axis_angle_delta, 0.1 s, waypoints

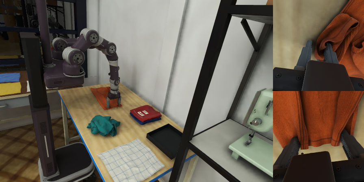R 383 -137 17, 0 0 -100, 100 0 0, 94. L 548 162 25, 1 0 -100, -100 0 -1, 30. Base. Camera -194 -1191 711, 55 72 -41, 82 -56 11

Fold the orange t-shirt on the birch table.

right position: 0.0 0.0 -0.1; rotation: 0.75 0.51 -0.42 0.3
left position: 0.0 0.0 1.0; rotation: 0.56 -0.82 0.11 0.2; gripper: 3.4
base: 0.1 0.0 0.0
